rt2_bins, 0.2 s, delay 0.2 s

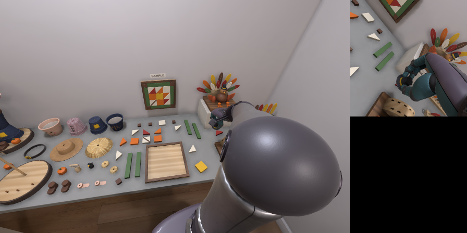R 418 -249 205, 11 -18 -98, 99 -2 11, 16, tips 15 30 124, 24 61 125, 6 62 125, -10 43 56, -22 42 51. Base. Head -20 40. Camera 21 125 681, 72 -26 -64, -34 -94 0

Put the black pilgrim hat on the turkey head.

0 105 102 122 129 128 119 252 128 128 128 128 128 128 128 128 128 128 128 128 128 128 128 128 128 128 128 128
